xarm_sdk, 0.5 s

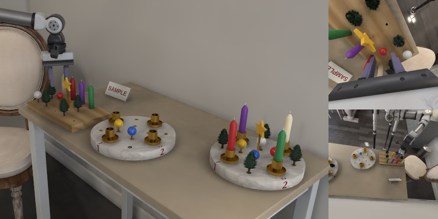R 650 85 108, 0 -1 -100, -85 52 -1, 42. Base. Camera -251 -1058 575, 76 54 -37, 59 -80 5
arm.set_servo_cartesian([649.5, 84.7, 108.1, -179.5, -0.5, -121.2])
arm.set_gripper_position(323)
base.move(0.0, 0.0, 0.0)

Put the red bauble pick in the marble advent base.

arm.set_servo_cartesian([649.1, 83.5, 92.0, -179.6, 0.0, -120.0])
